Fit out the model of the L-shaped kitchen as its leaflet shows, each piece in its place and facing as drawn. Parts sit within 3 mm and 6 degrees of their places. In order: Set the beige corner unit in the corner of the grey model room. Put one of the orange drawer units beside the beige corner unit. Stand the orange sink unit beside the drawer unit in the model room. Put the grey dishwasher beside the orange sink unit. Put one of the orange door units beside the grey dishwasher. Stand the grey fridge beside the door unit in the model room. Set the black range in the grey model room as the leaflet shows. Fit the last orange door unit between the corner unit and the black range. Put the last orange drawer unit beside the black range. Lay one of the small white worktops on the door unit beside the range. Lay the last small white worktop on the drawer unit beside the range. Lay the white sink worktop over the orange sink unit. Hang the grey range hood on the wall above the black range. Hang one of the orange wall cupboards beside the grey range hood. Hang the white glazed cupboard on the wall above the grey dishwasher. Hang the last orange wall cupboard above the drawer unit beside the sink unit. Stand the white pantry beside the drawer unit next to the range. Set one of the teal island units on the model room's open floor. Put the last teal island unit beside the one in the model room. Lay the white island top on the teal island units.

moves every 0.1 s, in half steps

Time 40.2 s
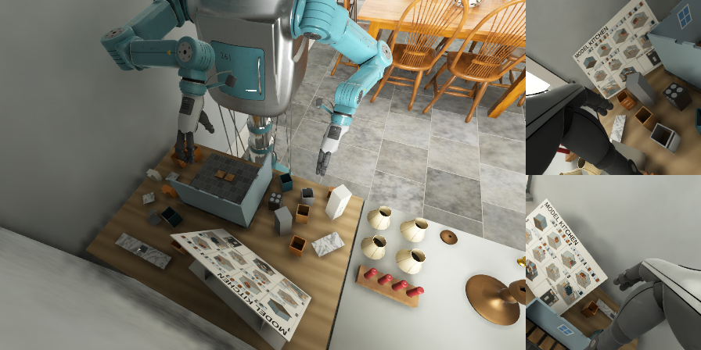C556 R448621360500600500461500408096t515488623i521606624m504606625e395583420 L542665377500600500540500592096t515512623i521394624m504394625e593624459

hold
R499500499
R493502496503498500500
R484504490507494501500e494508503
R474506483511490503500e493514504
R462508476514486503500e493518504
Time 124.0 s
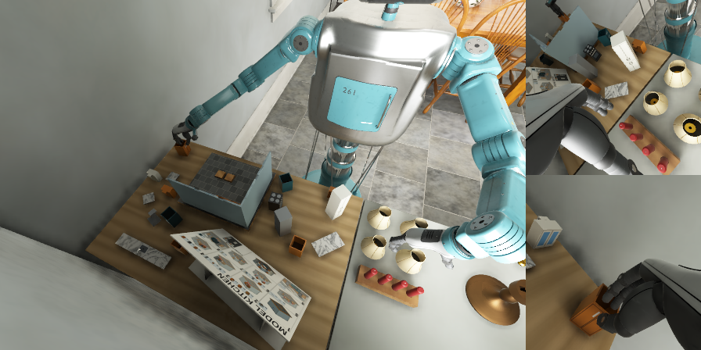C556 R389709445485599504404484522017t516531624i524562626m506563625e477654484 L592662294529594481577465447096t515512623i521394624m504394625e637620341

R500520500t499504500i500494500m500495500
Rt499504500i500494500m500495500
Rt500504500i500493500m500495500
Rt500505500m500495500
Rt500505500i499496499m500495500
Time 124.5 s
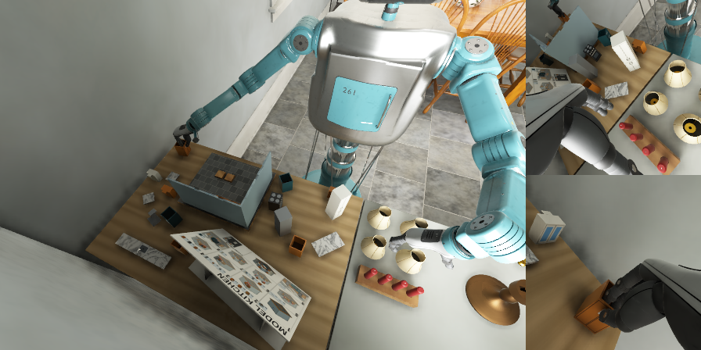C556 R389713445485599504404484522002t515537625i525553626m506555626e477655483 L592662294529594481577465447096t515512623i521394624m504394625e637620341

Rt500501500i499496499m500499500
Rt501506498i499495498m500498498
Rt501511496i498493498m500496497
Rt502514495i498493497m500494497
Rt502513495
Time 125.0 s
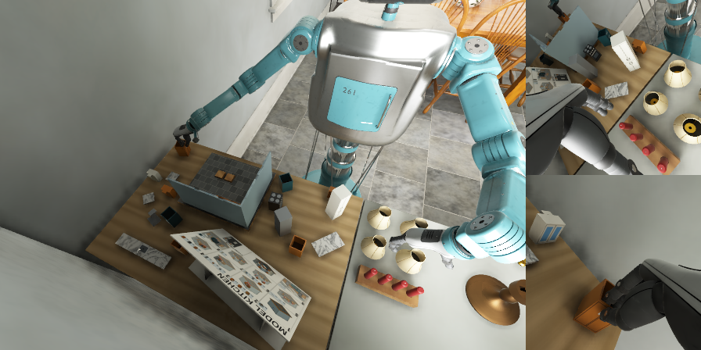C556 R389713445485599504404484522000t515539624i524551626m507554625e477655483 L592662294529594481577465447096t515512623i521394624m504394625e637620341

Rt502513495i498492497m499493497
hold
R500496500
R500472500501496501500
R504448493501490501500
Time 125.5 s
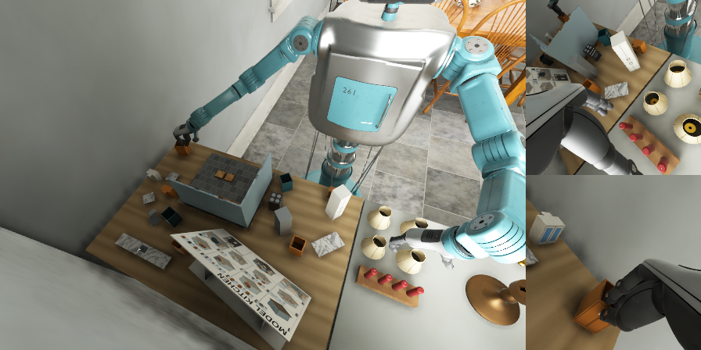C556 R389711445484599504404484521000t515539624i524551626m506553625e477654484 L592662294529594481577465447096t515512623i521394624m504394625e637620341

R520448460500474500500e493480530
R535462425500458500500e494484523
R548478401500446500500e494488511
R553490390499440499500e493490501
R553496387499436499500e487488493
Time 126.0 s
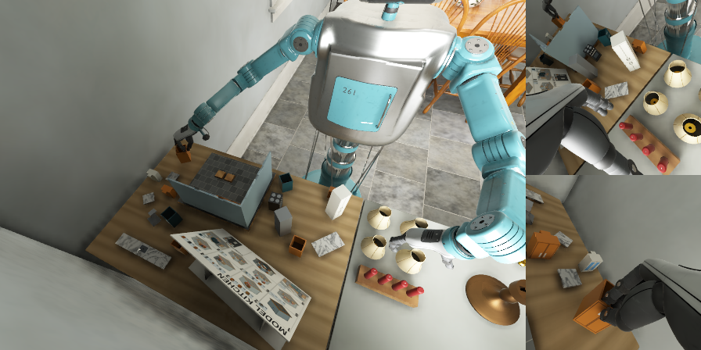C556 R399702425484599498403484482000t515539624i524551626m506553625e476650488 L592662294529594481577465447096t515512623i521394624m504394625e637620341

R552498388500434500500e480484486
R552500388500432500500
R552500385497434500500
R552500385497438500500
R552502388499442499500
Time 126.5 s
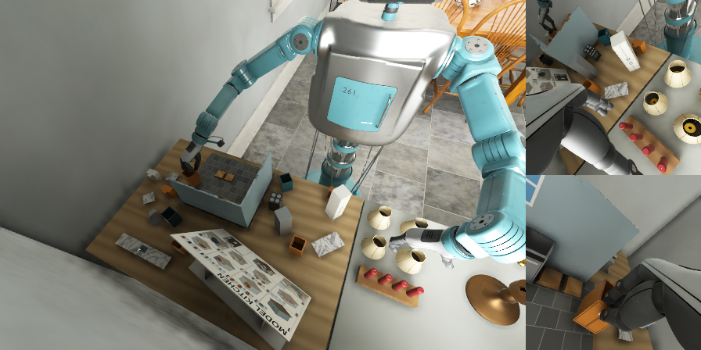C556 R413702395488599489430484431000t515539624i524551626m506553625e470647480 L592662294529594480577465447096t515512623i521394624m504394625e637620341

R544510402499454499500
R534516424497468500500
R520512458499482501500
R506504486
hold
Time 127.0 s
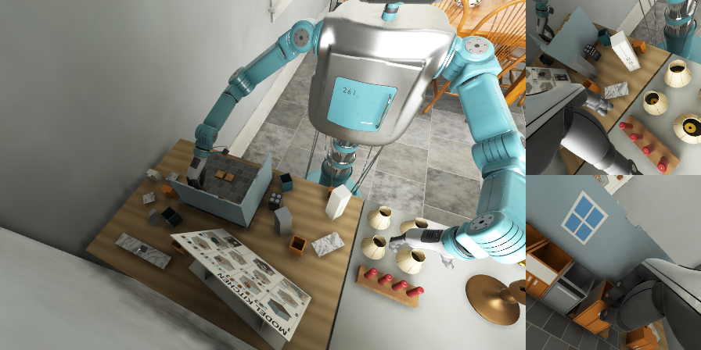C556 R421704378491599486450483415000t515539624i524551626m506553625e468647469 L592662294529594480577465447096t515512623i521394624m504394625e637620341

R500500500499500499500
hold
hold
hold
hold
R503504489500498497500
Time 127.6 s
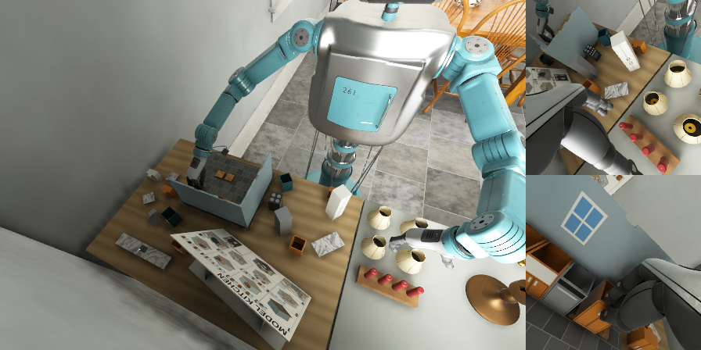C556 R421705378491599486450483415000t515539624i524551626m506553625e468647469 L592662294529594481577465447096t515512623i521394624m504394625e637620341

R504508479
R503508483500498497500
R501506493
hold
hold
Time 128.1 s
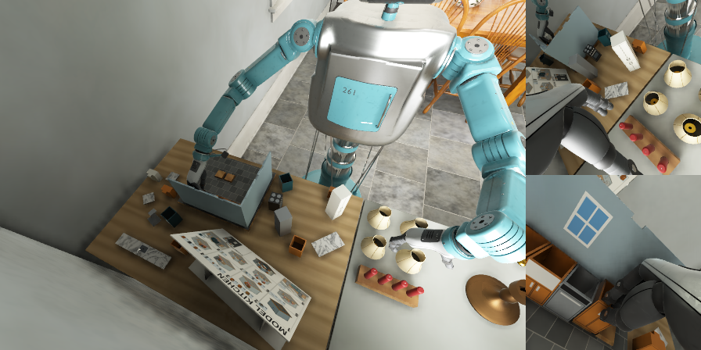C556 R421706375493599485451484414000t515539624i524550626m506553625e469648466 L592662294529594480577465447096t515512623i521394624m504394625e637620341

R500506500
R500510500
R500512500
R500510500
hold
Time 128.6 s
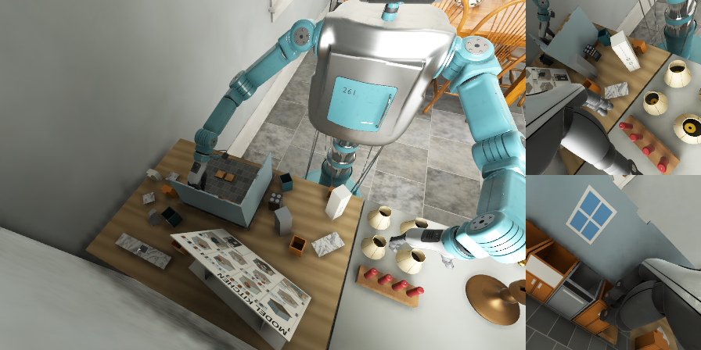C556 R421708375493599485451484414000t515538624i524550626m506553625e469649465 L592662294529594480577465447096t515512623i521394624m504394625e637620341

R500504500
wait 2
Rt501507498i499497499m500497499
R500500500t500501500i500501500m500499500
Rt500499500m500501500
R497498500t500499500i500502500m500502500
R500488500t500498500i500502500m500503500
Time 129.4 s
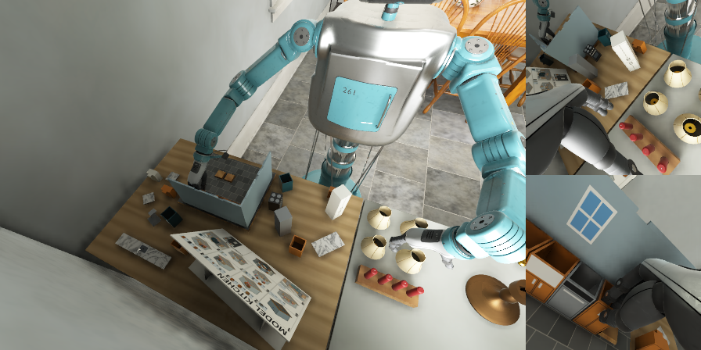C556 R421708375493599486451484414002t515536625i524552626m506554625e469649465 L592662294529594481577465447096t515512623i521394624m504394625e637620341

R500476500t500498500i500503500m500503500
R500462500t500495500i500510500m500506500
R499456501i500508500
R500470500t501498500
Rt501501500
